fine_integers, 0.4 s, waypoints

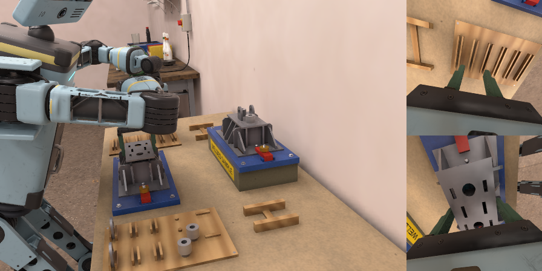R 319 3 107, 0 -1 -100, -100 0 0, 92. L 427 381 130, 0 -1 -100, -100 -1 0, 43. Base. Camera 303 -1133 536, 20 92 -33, 97 -23 -7
31935,256,10735,22191,-22179,73,9166,42684,38137,13000,22221,-22097,38,4333,0,0,0

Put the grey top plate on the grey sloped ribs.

31800,219,10695,22086,-22276,73,8167,42655,38128,12956,22217,-22098,26,4333,-9,1,0
